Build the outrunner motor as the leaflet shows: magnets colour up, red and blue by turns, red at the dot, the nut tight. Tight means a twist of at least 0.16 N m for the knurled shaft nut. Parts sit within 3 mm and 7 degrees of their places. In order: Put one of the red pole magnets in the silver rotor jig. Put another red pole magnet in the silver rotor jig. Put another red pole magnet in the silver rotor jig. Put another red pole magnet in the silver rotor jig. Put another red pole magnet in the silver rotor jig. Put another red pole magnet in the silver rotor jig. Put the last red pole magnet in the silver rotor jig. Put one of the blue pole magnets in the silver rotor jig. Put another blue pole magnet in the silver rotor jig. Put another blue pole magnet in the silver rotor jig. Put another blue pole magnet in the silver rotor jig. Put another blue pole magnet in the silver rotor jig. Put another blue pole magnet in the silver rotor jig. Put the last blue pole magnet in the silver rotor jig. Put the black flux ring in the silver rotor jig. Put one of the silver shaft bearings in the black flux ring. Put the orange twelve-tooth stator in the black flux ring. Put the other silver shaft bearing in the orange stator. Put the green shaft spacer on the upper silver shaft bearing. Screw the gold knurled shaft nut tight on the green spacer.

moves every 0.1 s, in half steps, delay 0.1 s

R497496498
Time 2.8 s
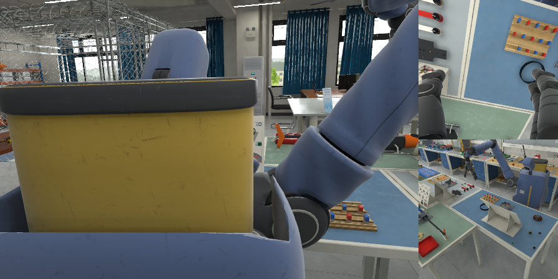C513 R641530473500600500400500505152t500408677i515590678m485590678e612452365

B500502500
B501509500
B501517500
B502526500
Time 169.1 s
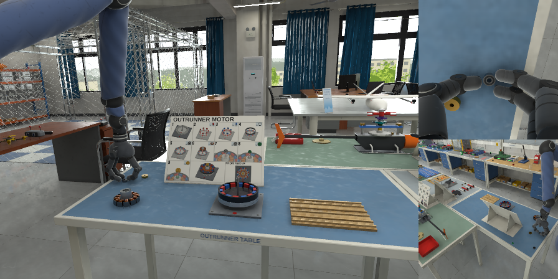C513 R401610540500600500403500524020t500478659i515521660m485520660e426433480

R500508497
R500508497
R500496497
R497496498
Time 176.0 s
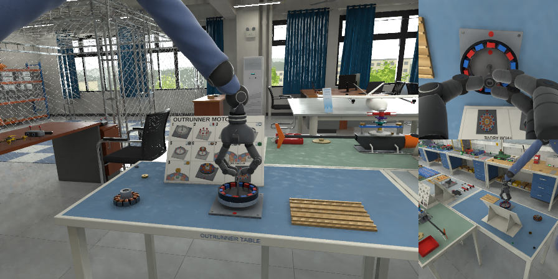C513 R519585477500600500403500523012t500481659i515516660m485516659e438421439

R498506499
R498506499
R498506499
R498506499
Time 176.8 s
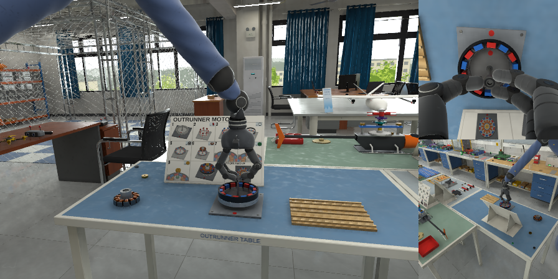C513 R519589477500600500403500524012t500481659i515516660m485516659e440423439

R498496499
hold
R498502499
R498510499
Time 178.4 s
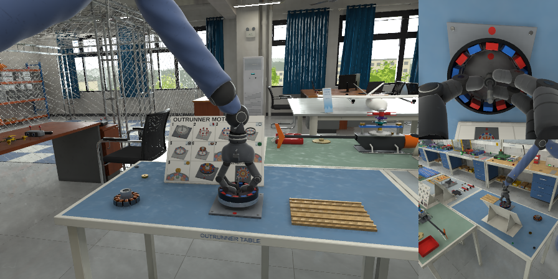C513 R519600477500600500403500524012t500481659i515516660m485516660e444431441

hold
hold
hold
Rm500501500
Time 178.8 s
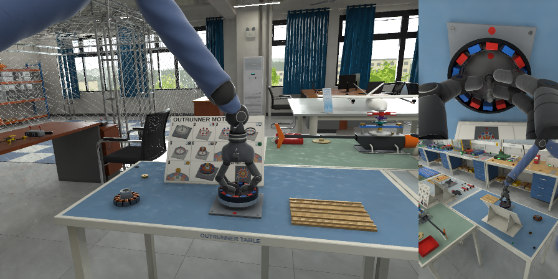C513 R519600478500600500403501524016t500480659i515518660m485517660e444431441

R500494497
R498486499
R498472499t500501500
R497446498
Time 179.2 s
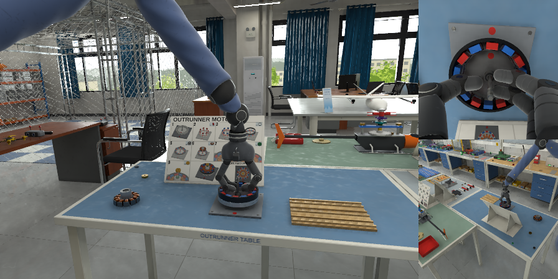C513 R519598478500600500403500524016t500479659i515518660m485518660e444430441

R497422498t500496500i500505500m500504500
R494418498t500488500i500513500m500513500
R487428501t500485500i500516500m500515500
R462456504m500512500
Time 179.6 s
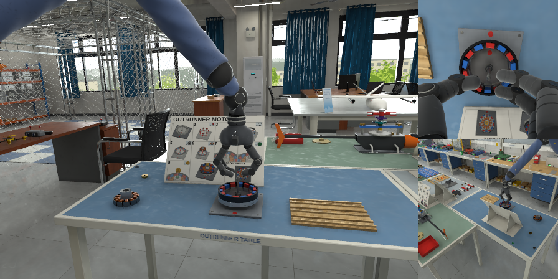C513 R518584477501600500403501524031t500473659i515526660m485526660e439421438

R435482507e481478506
R406494510e478474506
R386496510e476468502
R376496510e474468501
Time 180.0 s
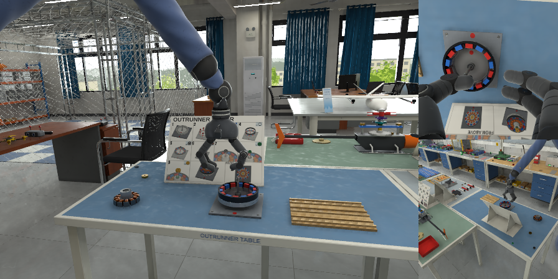C513 R503580479501600500403501523048t500464659i515535660m485534660e432412437

R376496510e476474502
R376498513500500503500e477478501
R378498514e482480501
R379498513e482482504
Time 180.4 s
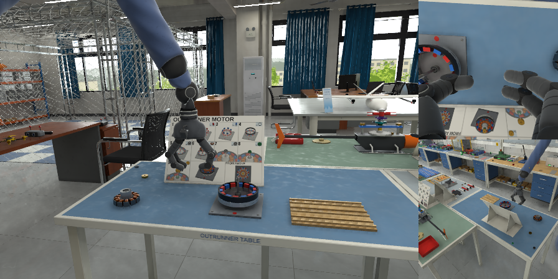C513 R479580482501600500403501524048t500464659i515535660m485534660e425403436

R377498512e484484505
R376500510e485490507
R375508512e491496513
R377528512e505514526
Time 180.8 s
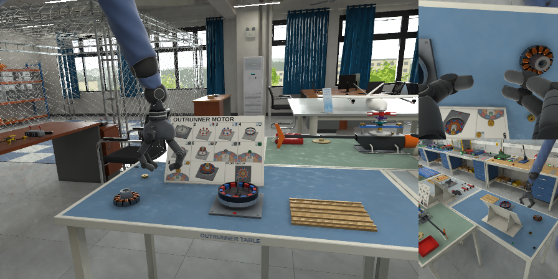C513 R450581485501600500403501524048t500464659i515535660m485534660e419397436

R380550511e523534539
R387564511e533552549
R401566509e536558552
R432546505e529548539
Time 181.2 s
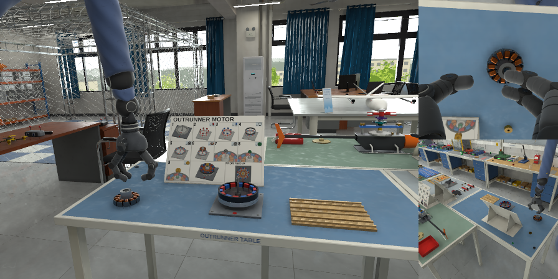C513 R425592488501600500403501524048t500464659i515535660m485535660e421402444

R463524500
R484506498
hold
hold
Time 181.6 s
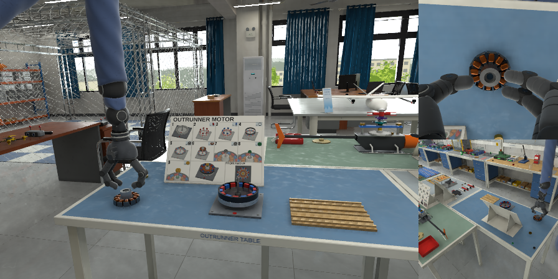C513 R418597489500600500403500524048t500464659i515535660m485535660e425408449

hold
hold
hold
R500498497
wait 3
R497506498t500504500i500495500m500495500
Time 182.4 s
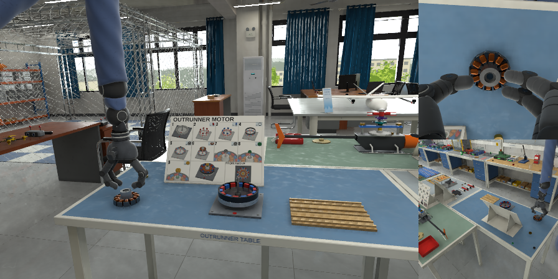C513 R418598489500600500403500524048t500464659i515535660m485535660e425408449

R494518498
R496528499
R498530499t500502499i500499500m500499500
R500524497t500505498i500498499m500498499
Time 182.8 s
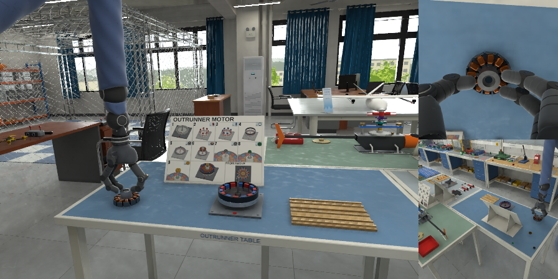C513 R417602489500600500403500524040t500468659i515530660m485530660e427412451

R500516497t500501500i500499500m500499500
hold
Rm500500501
hold
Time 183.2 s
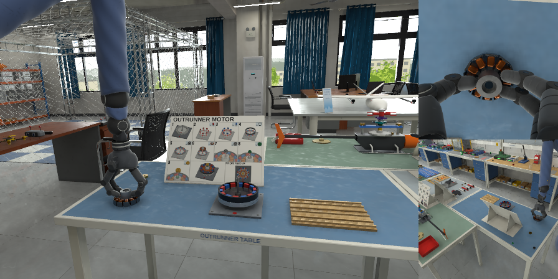C513 R417606489500600500403500524037t500470658i515529660m485529660e430416453

Rt500504500i500495500m500495500
Rt500505500
Rt500501500m500495500
Rt500499500i500495500m500499500
Rt500503498i500497499m500497498
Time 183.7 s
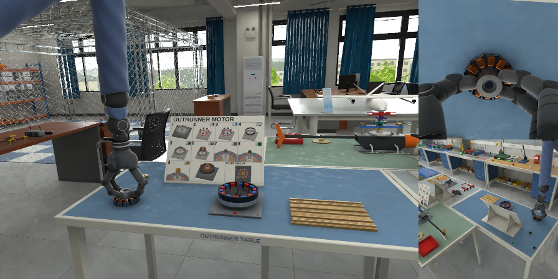C513 R418606489500600500403500524032t500471659i515526660m485526660e430416453

Rt500509496i500494498m500493497
R500498497t500513494i500492496m500490496
hold
Rt500513495i500490496m500489496
hold
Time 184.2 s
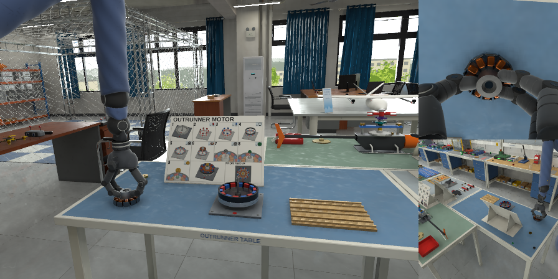C513 R417606489500600500403500524029t500473658i515524660m485525660e430416453

hold
R498486499
R500470497
R508440496
R521414495e457432461
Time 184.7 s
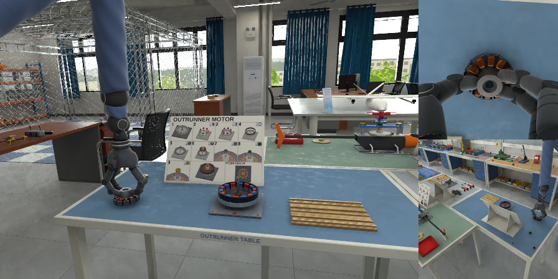C513 R418604489500600500403500524029t500473659i515525660m485525661e429414452

R552394491e449426448
R581394488e457434441
R605404485e469452445
R617422486e481470459
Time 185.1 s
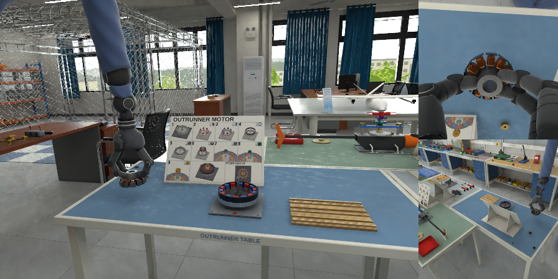C513 R428585487500600500403500523029t500473659i515525660m485525661e418398440

R619448486e499494477
R618472485e515514493
R615488485e528528503
R615492485e532534506
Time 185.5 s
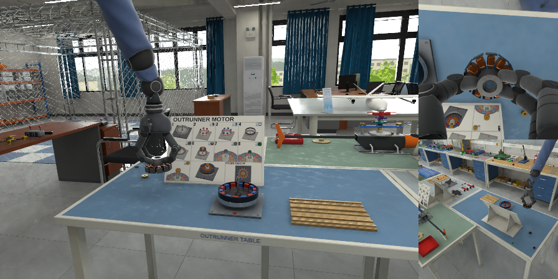C513 R453574485499600500403499523029t500473659i515525660m485525661e416394433

R616492484e536536509
R616492484e536540512
R615492485e538544513
R613494484e542548514
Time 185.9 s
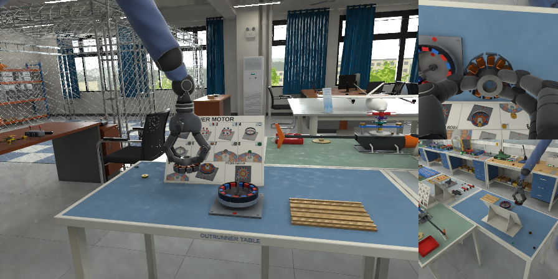C513 R478574482499600500403499523029t500473659i515525660m485525661e422399433

R615492485i500489494e544552515
R615492485e544556515
R607498487e545560516
R594504487e543560516
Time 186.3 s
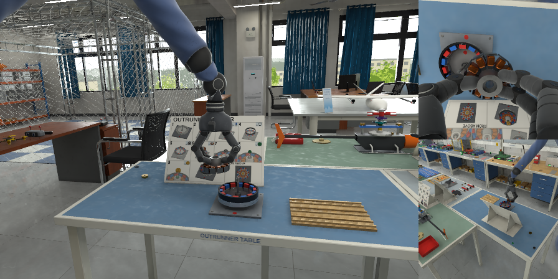C513 R500574479499600500403499524029t500473659i515525660m485525661e430408435

R562510491
R532512494
R510504497
hold
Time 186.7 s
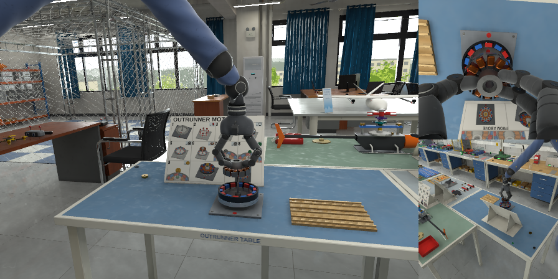C513 R519578477499600500403499523029t500473659i515525660m485525661e436416436

hold
hold
hold
R500498500503500502500
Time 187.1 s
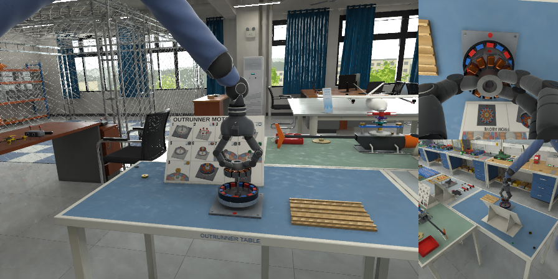C513 R519578477500600500403500524029t500473659i515525660m485525661e436417436

R500506500506500505500
R501522498508500503500
R500536497
R500540497500500500500
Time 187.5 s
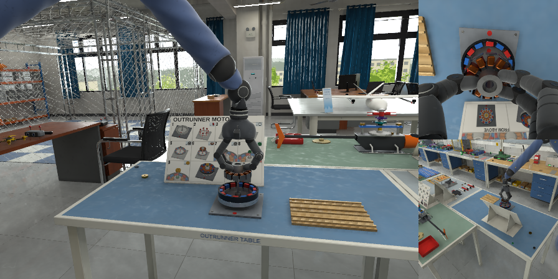C513 R519581477498600503403497523029t500473659i515525660m485525661e439419434

R497536500
R497528500
R496522499
R497514498
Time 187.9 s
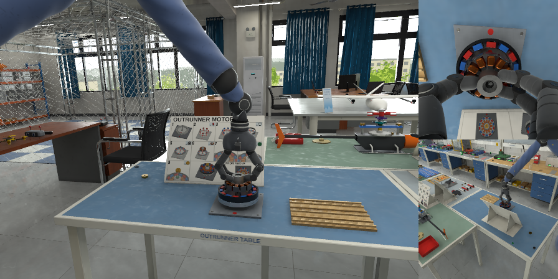C513 R519591477497600503403497523029t500473659i515525660m485525661e442425435

R498506499
R498498499
hold
hold
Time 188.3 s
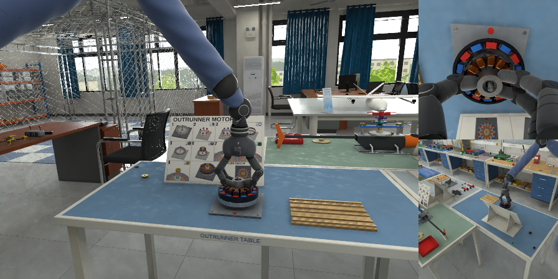C513 R519594477498600503403497523029t500473659i515525660m485525661e444428436

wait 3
R497494498
R497498498
R497500498t500511495i500488494m500488494
R498502499
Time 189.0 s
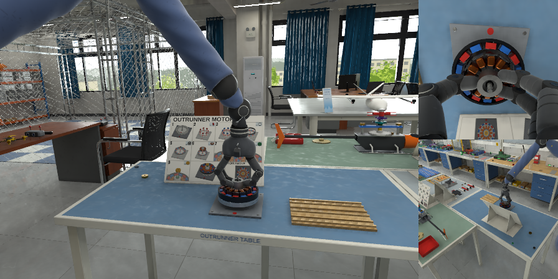C513 R519595477498600503403497523029t500473659i515525660m485525661e444428436

R498502499
R498502499
R500502497
hold
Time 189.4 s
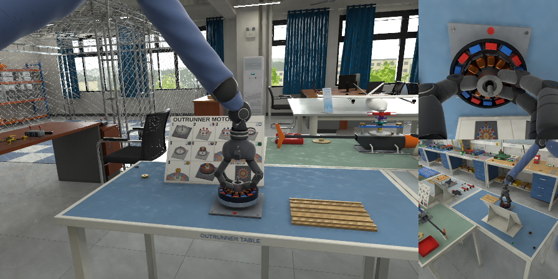C513 R519597477498600503403497523029t500473659i515524660m485525661e444429436

R498496499
hold
hold
R498498499t500508497i500491496m500491496
R498496499t500503499i500497499m500497499
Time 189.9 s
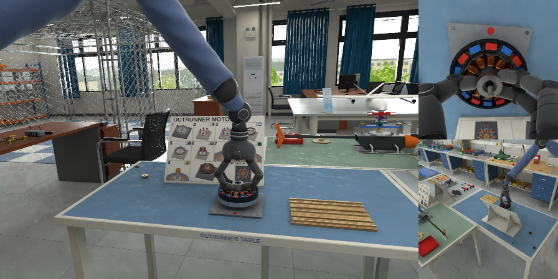C513 R519597477498600503403497524029t500473659i515524660m485525660e445430436

R498494499t500499500i500501500m500501500
Rt500498500i500502500m500502500
Rt500497500i500503500m500503500
Rt500496500i500504500m500504500
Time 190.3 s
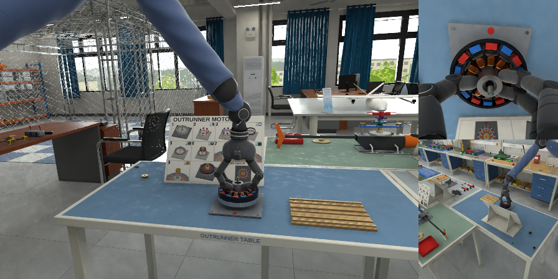C513 R519597477498600503403497524033t500471659i515526660m485527661e445430436

Rt500494500i500506500m500506500
Rt500496500m500505499
Rt500498500m500503499
R498496499
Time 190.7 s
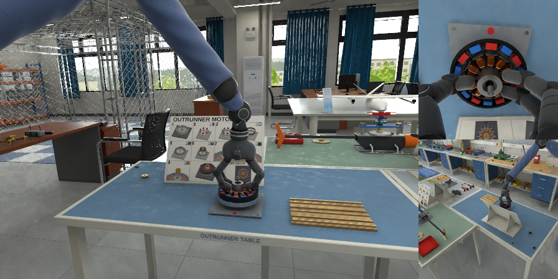C513 R519597477498600503403497524043t500466659i515532660m485532661e445430436

R498488499
R498474499
R497448498
R493424500t500501500i500496500m500497500
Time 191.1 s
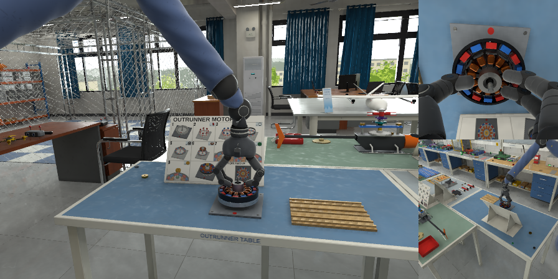C513 R519594477498600504403497523045t500465659i515533660m485533660e444428436

R480410510500506500500t500510500i500488500m500488500
R461408523499514502500
R433416540499522502500t500502499i500499499m500500499e463448503
R411426556499528502500t500504498i500498498m500499498e462450504
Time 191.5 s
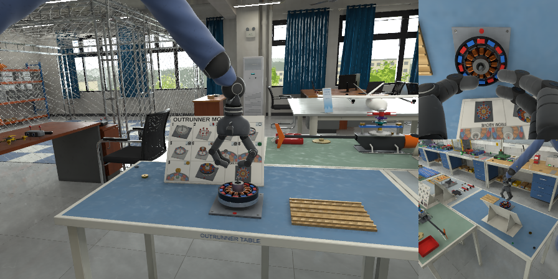C513 R515578480498600504404497528029t500473659i515524661m485524660e437416432

R398450564497532500500t500501500i500498500m500497500e472466504
R396476567499534502500t500503501m500496501e486486505
R399494567498534503500t500503501m500497501
R400498568498532503500t500505499i500497499m500498499
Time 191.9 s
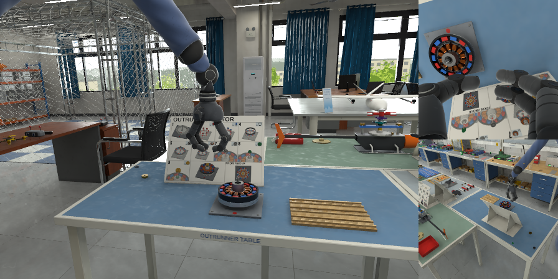C513 R492567495499600503415498552024t500475659i515522660m485522660e428405431

R399498570499532502500t500501500i500499500m500499500
R401496571500534500500t500501499i500497499m500497499
R402496572499534502500t500500501i500501500m500500501e505516526
R405496574499534502500i500501500e507520535
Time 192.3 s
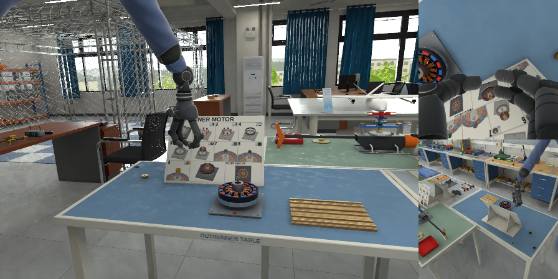C513 R471567510500600502430498572019t500478658i515519660m485520659e427404433

R406498577499532502500e510524537
R408498578500532503500e512528541
R412498579502534501500
R415498582500534500500
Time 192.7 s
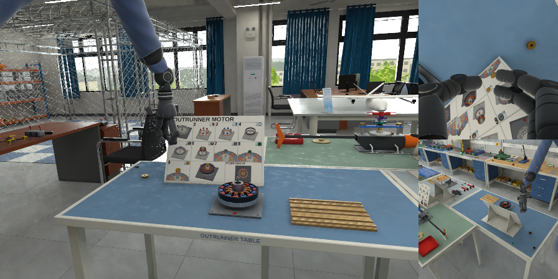C513 R451567527499600501450498587020t500478659i515521660m485520660e427407440

R416510584500534500500e511548565
R416526587500532500500e512558578
R420548588500532500500e516574586
R424562586500532500500e517586592
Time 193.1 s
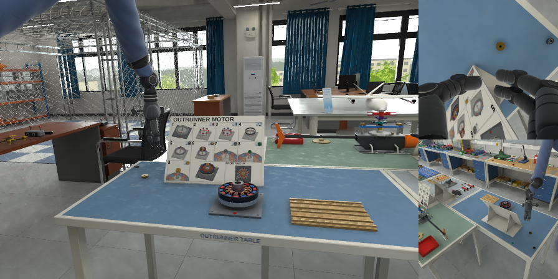C513 R433571546500600500473499596020t500478659i515521660m485520660e429415453

R433566577502530501500e513586584
R441558566502526501500
R448550561503522500500e509582566
R455542554503518500500e507578558
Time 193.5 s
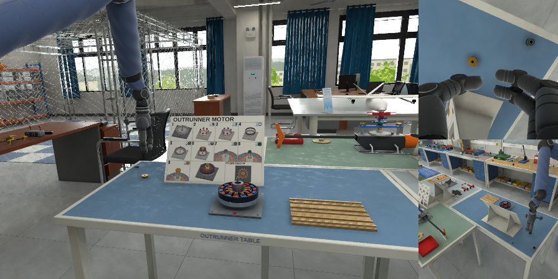C513 R420585563499600500495500600020t500478659i515521660m485520660e431431471

R461538546503516500500e507574548
R465534541503514500500e513580539
R468530541501514498500e512582538
R468532541500516500500
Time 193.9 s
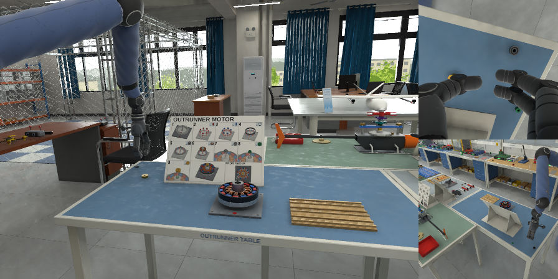C513 R412594574500600500507500600020t500478659i515521660m485520660e432446481

R468534541500516500500
R468534541503514500500
R468534541503514500500
R474528533502512501500
